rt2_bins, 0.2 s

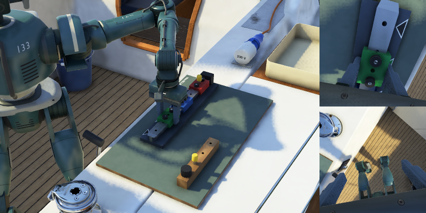R 449 -72 344, 0 0 -100, 0 -100 0, 110. L 300 458 49, 0 0 -100, -75 -66 0, 46. Base. Camera 1438 111 956, -78 22 -59, 29 96 -3

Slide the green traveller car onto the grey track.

0 128 128 128 128 128 128 0 128 128 127 128 128 126 117 128 128 128
